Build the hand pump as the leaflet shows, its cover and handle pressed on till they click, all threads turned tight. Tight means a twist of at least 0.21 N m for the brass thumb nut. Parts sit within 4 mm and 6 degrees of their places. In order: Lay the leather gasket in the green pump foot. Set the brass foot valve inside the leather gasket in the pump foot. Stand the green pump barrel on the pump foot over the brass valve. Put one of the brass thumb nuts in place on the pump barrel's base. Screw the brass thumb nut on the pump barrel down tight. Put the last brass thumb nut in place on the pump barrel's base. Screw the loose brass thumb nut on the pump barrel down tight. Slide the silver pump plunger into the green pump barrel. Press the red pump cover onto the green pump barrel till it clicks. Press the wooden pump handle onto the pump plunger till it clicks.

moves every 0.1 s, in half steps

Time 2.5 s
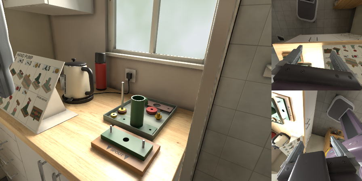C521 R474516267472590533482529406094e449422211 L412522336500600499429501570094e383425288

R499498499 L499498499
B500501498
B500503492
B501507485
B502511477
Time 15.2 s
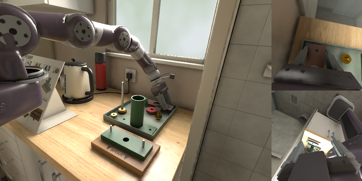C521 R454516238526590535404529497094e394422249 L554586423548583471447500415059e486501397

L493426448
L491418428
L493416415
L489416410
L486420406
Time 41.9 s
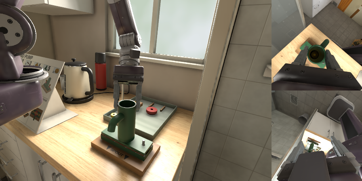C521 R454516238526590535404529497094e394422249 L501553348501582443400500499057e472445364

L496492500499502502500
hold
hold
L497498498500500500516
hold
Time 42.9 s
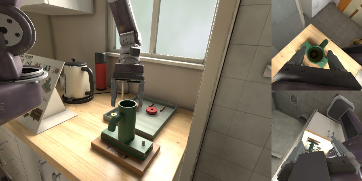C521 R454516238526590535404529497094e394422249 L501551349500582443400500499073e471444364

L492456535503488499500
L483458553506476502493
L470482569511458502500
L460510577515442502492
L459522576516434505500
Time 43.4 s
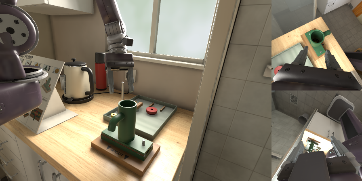C521 R454516238526590535404529497094e394422249 L494547366519587454407500463058e460438366

L459524571515432507492
L459526571515434510500
L455528574514434511491
L448532581511436512500
L441536588509446513500
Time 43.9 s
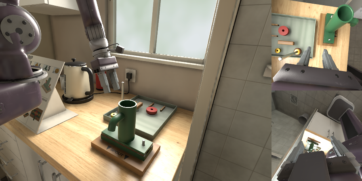C521 R454516238526590535404529497094e394422249 L483554387531593479444500417041e451439371

L438546593506468509500
L446556589504488505500
L471572564
L498580537
L512564510
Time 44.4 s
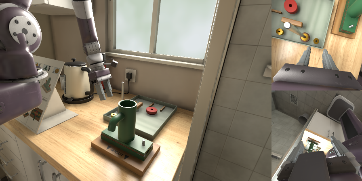C521 R453516239526590535404529497094e394422249 L475572405530594483453499412041e449452388

L518540495
L511518490
hold
hold
hold
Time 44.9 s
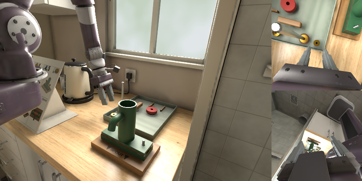C521 R454516238526590535404529497094e394422249 L477576404530594484453500412041e451457390

L500500500
hold
L505506496
L514520493
L521536490
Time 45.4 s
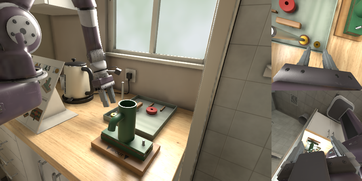C521 R453516238526590535404529497094e394422249 L480579403530594484453500412041e453459391

L519544489501500498500
L518544490
L515540491
L510532492
L506524494
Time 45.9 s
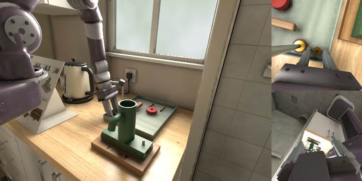C521 R454516238526590535404529497094e394422249 L484590401530594484452500412041e457469392

L503516495
hold
hold
hold
L501498498500500500460
hold
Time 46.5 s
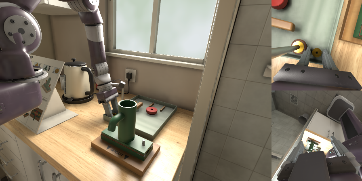C521 R454516238526590535404529497094e394422249 L484592401530594484453500412041e458471393

hold
hold
L498490499
L498476499
L498456496
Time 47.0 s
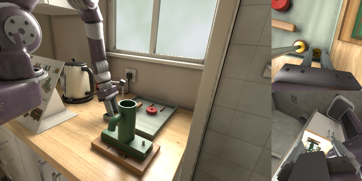C521 R454516238526590535404529497094e394422249 L484588401530594484453500412028e458469392

L499434490
L500424474500496500500
L501426451500494500500
L501444425498494499500
L501472401498492499500
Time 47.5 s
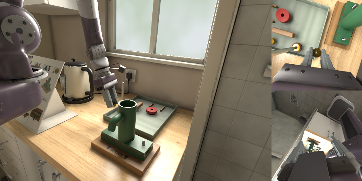C521 R454516238526590535404529497094e394422249 L484572388531594486457501410028e455452380

L502490397498492499500
L501496401497494501500
L501500417497496501500
L500500441498496499500
L498498466
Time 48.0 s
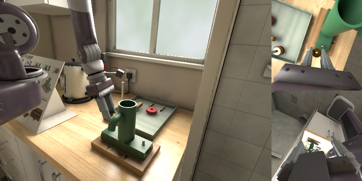C521 R454516238526590535404529497094e394422249 L484571367532594488462501408028e454450362

L498498485
hold
hold
hold
hold
L500500500
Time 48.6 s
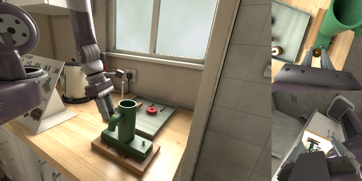C521 R454516238526590535404529497094e394422249 L484571366532594487462500408028e453450361

L502500501
hold
hold
hold
L505502482
L512506467
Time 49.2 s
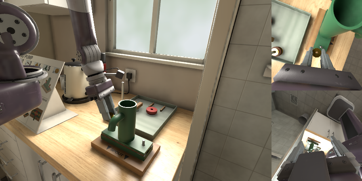C521 R454516238526590535404529497094e394422249 L485572365532594487462500408028e454451360

L510512466
L506514475
L503508488
hold
hold
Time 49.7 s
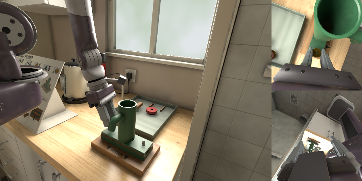C521 R454516238526590535404529497094e394422249 L487575360532594487462500408028e454454356

L499504502
L499510502
L497512501
L498514499
L498516499
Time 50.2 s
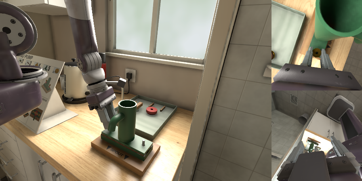C521 R454516238526590535404529497094e394422249 L487578360532594487462500408028e455456357

L498516499
L498510499
hold
hold
hold
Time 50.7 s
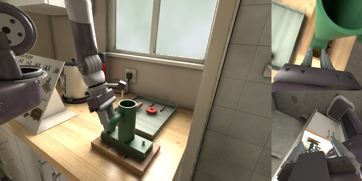C521 R453516238526590535404529497094e394422249 L487579360532594487461501408028e455458357

L498502499502524501500
L497500498502552501500
Re500502500 L499500497500580500500e539500544
L499500497500604500500e537506535
L498500499501614498500
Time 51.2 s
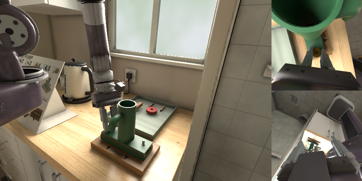C521 R454516238526590535404529497094e394423249 L486579360515594469412499453027e462458365

L500500500502610497500
L500502500502590497500
L502502501502562497516
L502500501502512497500
L502500501500462496500
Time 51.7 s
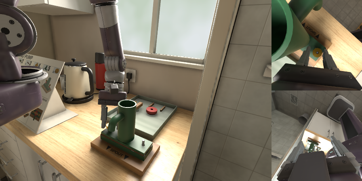C521 R454516238526590535404529497094e394422249 L487579360500594466400500500043e471459367

L500496500499420497500
L500494500501394498500
L500494500500384500500
L500496500500386500500
L501498498501400498500
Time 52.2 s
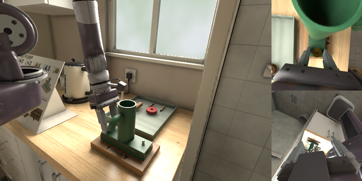C521 R454516238526590535404529497094e394423249 L487579360528594481444500417043e458458361

L503498499501416498500e467500455
L502496501498424499500
L500498500498430499500
L501498503500442500479
L499498502500486500500
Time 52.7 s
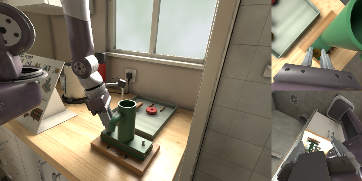C521 R454516238526590535404529497094e394422249 L487579360534594500501500400028e455457352

L498500499500534500500
L500500500500576500500
L500500500501604498492
L500500500501614498500e528508549
L502500501502616497500e524512529
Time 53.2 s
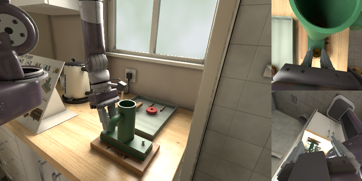C521 R454516238526590535404529497094e394422249 L486579359522594474427498432027e463456365

L501500503502618497500e525516513
L500500504503616495500
L501502506503596495500
L504502505503568495516
L506502506502516494500
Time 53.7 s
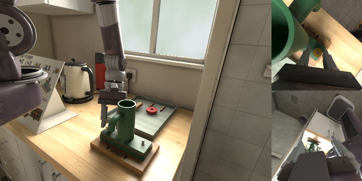C521 R454516238526590535404529497094e394422249 L486579359496594466400499507043e471458367

L502500501499466497500
L500496500501424498500
L500496500501396498500
L500496500501384498500
L500496500501384498500
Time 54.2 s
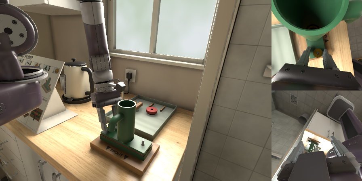C521 R454516238526590535404529497094e394422249 L487579360523594476427500432043e462458364

L500498500499398497500
L500498500498414499500e467500455
L503498499498422499500
L502498501500430500500
L501498503500440500479
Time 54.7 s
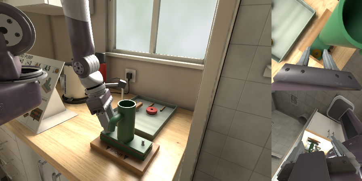C521 R454516238526590535404529497094e394422249 L487579360534594498495500400042e454457353

L499498502500480500500
L497500501500528500500
L498500499500572500500
L497500501503602499500
L499500502503616499492e529508552
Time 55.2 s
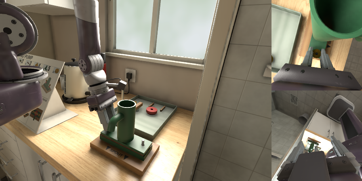C521 R454516238526590535404529497094e394422249 L487579359530594484455499411027e460456362

L500500504501618498500e528510537
L501502506502618497500e526516519
L500502507502616497500
L502502508503598495500
L504502509503572495516
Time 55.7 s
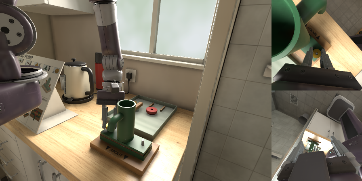C521 R454516238526590535404529497094e394422249 L485578359498594465400498501027e470458368

L506502509503522495500
L504502505500470496500
L501498503499426497500
L500496500501398498500
L499496497501386498500
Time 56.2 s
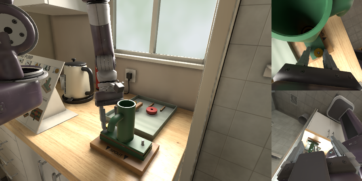C521 R454516238526590535404529496094e394422249 L487579360516594470413500451043e466458367

L498496499501384498500
L502496501501396498500
L502498501498412499500e464502453
L503498499498422499500
L502498501500430500500
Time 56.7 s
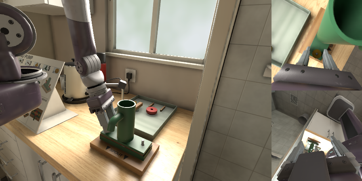C521 R453516238526590535404529497094e394423249 L487579360533594494482500402043e454458355

L501498503500438500479
L499500502500476500500
L499500502501524498500
L498500499500568500500
L497500501502600501493
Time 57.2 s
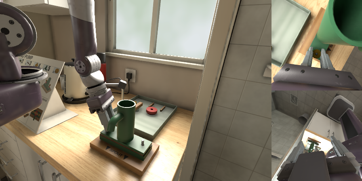C521 R454516238526590535404529497094e394423249 L487579359531594488467499406027e458456358

L499500502501616498500e529506554
L500500504502618497500e526512538
L500500507502618497500e526516519
L502500508502618497500
L502502511503600495500
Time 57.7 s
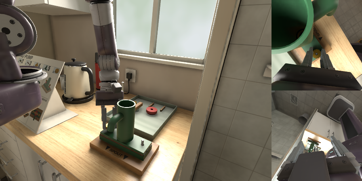C521 R454516238526590535404529497094e394422249 L486579358506594466403497476027e468458367

L505502510503576495500
L507502512503546495500
hold
hold
hold
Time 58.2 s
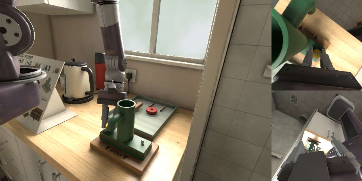C521 R453516238526590535404529497094e394422249 L485579358494594465401499513027e472459367

L510500511502476497516
L511500512502448497500
L503500507501416498500
L501498503501394498500
L497496501501384498500
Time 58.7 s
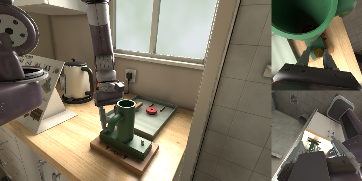C521 R454516239526590535404529496094e394422249 L487579360518594471415499447043e465458367

L500496500501386498500
L502498501501400498500
L502498501500416500500e467500455
L502498501498426499500
L502498501498432499500
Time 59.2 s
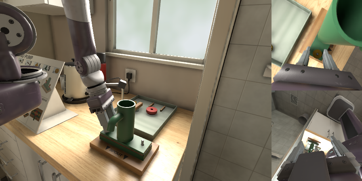C521 R454516238526590535404529497094e394422249 L487579360534594494484500401043e454458355

L501498503500440500479
L499498502502480501500
L498500499501530498500
L501500503501574498500
L501500503502602501500
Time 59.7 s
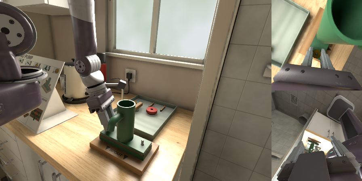C521 R454516238526590535404529497094e394422249 L487579360531594487465499406027e458456358

L501500506503614499492e531506555
L502500508502618497500e522512536
L502500508503618495500e523514517
L502502511503616495500
L504502512503598495500
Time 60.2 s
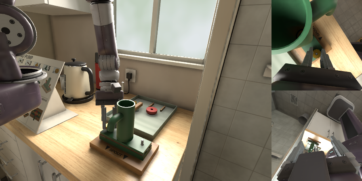C521 R454516238526590535404529497094e394422249 L485578359502594465401498487027e469458368

L508502514503572495516
L509502513503522495500
L508502510502472494500
Re498500499 L502498504500428496500e459496493
L500496500501398498500
